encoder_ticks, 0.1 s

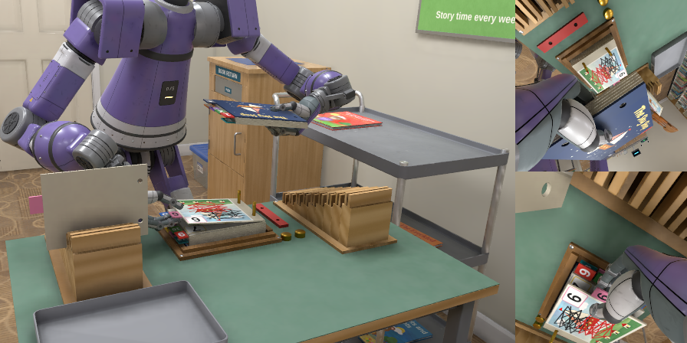R joints 4 34 7 118 69 -78 120, 357 -188 76, 34 91 -24, -9 -22 -97, 16, tips 15 31 125, 21 62 126, 4 62 125, -12 62 122. L joints 39 54 -23 112 122 -74 107, 364 93 270, -18 -94 28, 6 28 96, 12, tips 16 -35 124, 21 -62 125, 5 -62 124, -12 -60 122. Torso joints 457. Base. Camera 1276 -798 538, -70 65 -31, 67 74 4
2089,2437,2125,3390,2827,1166,3409,16,15,31,125,21,62,126,4,62,125,-12,62,122,2487,2664,1785,3326,3435,1205,3261,12,16,-35,124,21,-62,125,5,-62,124,-12,-60,122,457,0,0,2048

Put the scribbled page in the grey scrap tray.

2087,2436,2125,3389,2825,1168,3408,6,15,37,125,21,56,126,4,57,125,-12,58,122,2486,2663,1785,3326,3437,1205,3261,0,15,-62,112,20,-45,119,4,-54,121,-11,-56,121,457,0,0,2048
